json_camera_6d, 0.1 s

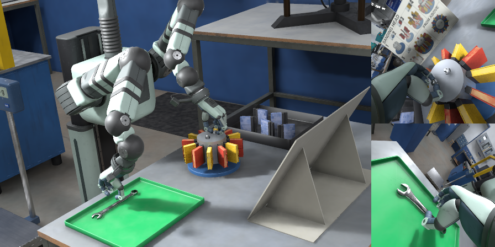R -207 214 1561, 11 92 37, -76 -16 63, 15, tips 14 20 91, 14 59 91, 6 37 62, -8 34 55. L 95 33 1737, 10 92 38, -82 -14 56, 5, tips 15 -27 91, 15 -52 92, 6 -37 62, -9 -34 55. Base. Camera 784, -9 -92 -37
{"right": {"position": [-0.207, 0.214, 1.561], "rotation": [-0.642, 0.348, -0.683, -0.759, -0.161, 0.631], "gripper": 0.015, "thumb": [0.014, 0.020, 0.091], "index": [0.014, 0.059, 0.091], "middle": [0.006, 0.037, 0.062], "ring": [-0.008, 0.034, 0.055]}, "left": {"position": [0.095, 0.033, 1.737], "rotation": [-0.570, 0.364, -0.737, -0.816, -0.141, 0.561], "gripper": 0.005, "thumb": [0.015, -0.027, 0.091], "index": [0.015, -0.052, 0.092], "middle": [0.006, -0.037, 0.062], "ring": [-0.009, -0.034, 0.055]}, "base": [0.000, 0.000, 0.000]}

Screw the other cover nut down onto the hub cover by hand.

{"right": {"position": [-0.206, 0.214, 1.561], "rotation": [-0.642, 0.346, -0.684, -0.759, -0.161, 0.630], "gripper": 0.015, "thumb": [0.014, 0.020, 0.091], "index": [0.014, 0.059, 0.091], "middle": [0.006, 0.037, 0.062], "ring": [-0.008, 0.034, 0.055]}, "left": {"position": [0.096, 0.034, 1.739], "rotation": [-0.882, 0.257, -0.394, -0.460, -0.298, 0.836], "gripper": 0.000, "thumb": [0.015, -0.032, 0.088], "index": [0.016, -0.044, 0.089], "middle": [0.006, -0.037, 0.059], "ring": [-0.009, -0.034, 0.052]}, "base": [0.000, 0.000, 0.000]}
